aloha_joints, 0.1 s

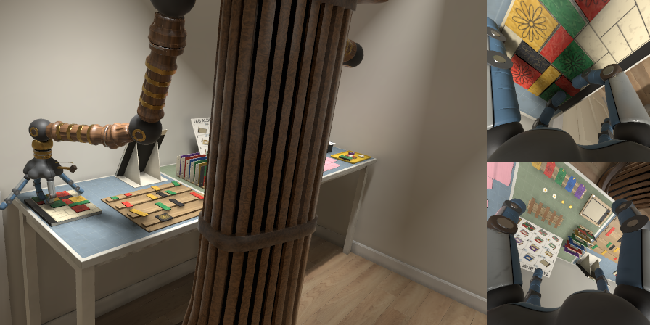R joints 78 77 -90 124 79 -97 -45, 534 -402 1246, 0 0 -100, 0 100 0, 195, tips 0 -110 179, 109 0 179, 0 109 179, -109 0 179. L joints -12 19 59 76 -16 -86 -30, 556 516 819, 0 0 -100, -97 -24 0, 24, tips 0 22 163, 141 0 162, 0 -22 163, -143 0 160. Torso joints 610. Base. Camera -936 681 1470, 77 -56 -29, -56 -82 11
[-0.216, 0.336, 1.035, 1.319, -0.286, -1.497, -0.530, 0.13, 0.000, 0.022, 0.163, 0.141, 0.000, 0.162, 0.000, -0.022, 0.163, -0.143, 0.000, 0.160, 1.369, 1.348, -1.573, 2.157, 1.383, -1.690, -0.793, 1.00, 0.000, -0.110, 0.179, 0.109, 0.000, 0.179, 0.000, 0.109, 0.179, -0.109, 0.000, 0.179, 0.610, 0.000, 0.000, 0.000]

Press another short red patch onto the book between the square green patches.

[-0.222, 0.333, 1.035, 1.331, -0.283, -1.507, -0.528, 0.08, 0.000, 0.017, 0.163, 0.146, 0.000, 0.158, 0.000, -0.017, 0.163, -0.146, 0.000, 0.157, 1.369, 1.348, -1.573, 2.157, 1.383, -1.690, -0.793, 1.00, 0.000, -0.110, 0.179, 0.109, 0.000, 0.179, 0.000, 0.109, 0.179, -0.109, 0.000, 0.179, 0.610, 0.000, 0.000, 0.000]
